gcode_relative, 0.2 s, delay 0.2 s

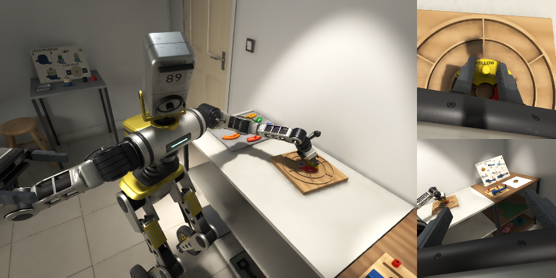R 162 -399 451, 73 68 -7, 68 -73 3, 110. L 433 605 54, 38 50 -78, 79 -61 -1, 31. Base. Camera 639 -448 786, -55 63 -55, 74 67 3

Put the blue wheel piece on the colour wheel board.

T2 G91 G1 X-5.9 Y4.1 Z15.0 A0.0 B0.1 C1.6 S40.0
